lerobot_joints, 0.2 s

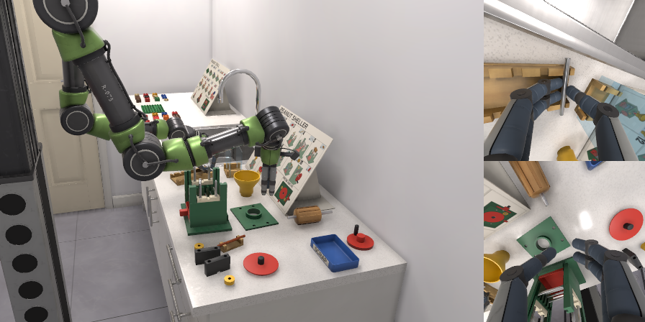R joints 2 14 92 36 -89 117, 578 -169 151, 0 0 -100, -41 -91 0, 24, tips 0 -21 145, 12 20 147, -12 20 147. L joints 5 -12 94 -18 -23 -159, 517 281 29, 34 8 -94, 91 22 34, 4, tips 0 10 145, 12 -11 147, -12 -11 147. Torso joints 839. Base. Camera 124 -1182 709, 31 86 -39, 94 -33 3
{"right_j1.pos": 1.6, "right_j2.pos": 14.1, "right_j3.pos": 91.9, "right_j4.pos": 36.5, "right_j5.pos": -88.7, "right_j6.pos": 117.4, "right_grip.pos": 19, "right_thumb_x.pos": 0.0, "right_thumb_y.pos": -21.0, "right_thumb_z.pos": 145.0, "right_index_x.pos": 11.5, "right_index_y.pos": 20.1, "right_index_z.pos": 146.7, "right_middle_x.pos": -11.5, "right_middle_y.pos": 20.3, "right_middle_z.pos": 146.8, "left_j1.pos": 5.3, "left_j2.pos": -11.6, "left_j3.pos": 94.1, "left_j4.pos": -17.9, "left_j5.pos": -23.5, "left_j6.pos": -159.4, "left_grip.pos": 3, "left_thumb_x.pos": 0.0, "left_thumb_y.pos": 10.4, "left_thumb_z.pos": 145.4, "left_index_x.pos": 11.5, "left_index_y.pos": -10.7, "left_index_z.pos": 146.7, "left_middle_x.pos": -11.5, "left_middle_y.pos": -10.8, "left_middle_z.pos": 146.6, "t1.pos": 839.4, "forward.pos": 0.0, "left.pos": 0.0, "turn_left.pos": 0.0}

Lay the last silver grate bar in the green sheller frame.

{"right_j1.pos": 1.6, "right_j2.pos": 14.1, "right_j3.pos": 92.0, "right_j4.pos": 36.5, "right_j5.pos": -88.7, "right_j6.pos": 117.4, "right_grip.pos": 19, "right_thumb_x.pos": 0.0, "right_thumb_y.pos": -20.4, "right_thumb_z.pos": 144.9, "right_index_x.pos": 11.5, "right_index_y.pos": 20.2, "right_index_z.pos": 146.6, "right_middle_x.pos": -11.5, "right_middle_y.pos": 19.7, "right_middle_z.pos": 146.7, "left_j1.pos": 5.3, "left_j2.pos": -11.7, "left_j3.pos": 95.0, "left_j4.pos": -17.3, "left_j5.pos": -24.2, "left_j6.pos": -160.0, "left_grip.pos": 0, "left_thumb_x.pos": 0.0, "left_thumb_y.pos": 4.9, "left_thumb_z.pos": 143.5, "left_index_x.pos": 11.5, "left_index_y.pos": -6.4, "left_index_z.pos": 145.0, "left_middle_x.pos": -11.5, "left_middle_y.pos": -7.1, "left_middle_z.pos": 144.9, "t1.pos": 839.4, "forward.pos": 0.1, "left.pos": 0.0, "turn_left.pos": 0.0}
